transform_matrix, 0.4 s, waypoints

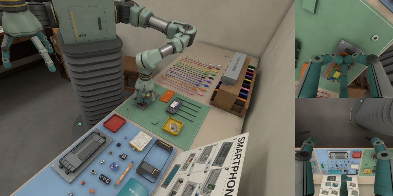R 390 -229 314, 0 0 -100, 0 100 0, 142, tips 0 -82 147, 71 41 147, -71 41 147. L 429 163 24, 0 0 -100, 0 -100 0, 4, tips 0 10 133, 8 -5 133, -9 -5 133. Base. Camera 981 -130 584, -66 38 -65, 45 89 6
right matrix: -1.000 0.000 -0.002 0.390 0.000 1.000 0.001 -0.229 0.002 0.001 -1.000 0.314; gripper: 0.142; thumb: 0.000 -0.082 0.147; index: 0.071 0.041 0.147; middle: -0.071 0.041 0.147
left matrix: 1.000 0.001 -0.002 0.429 0.001 -1.000 0.002 0.163 -0.002 -0.002 -1.000 0.024; gripper: 0.004; thumb: 0.000 0.010 0.133; index: 0.008 -0.005 0.133; middle: -0.009 -0.005 0.133
base: 0.000 0.000 0.000

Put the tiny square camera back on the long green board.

right matrix: -1.000 0.000 -0.003 0.390 0.000 1.000 0.000 -0.229 0.003 0.000 -1.000 0.314
left gripper: 0.009; thumb: 0.000 0.013 0.133; index: 0.011 -0.006 0.133; middle: -0.012 -0.007 0.133
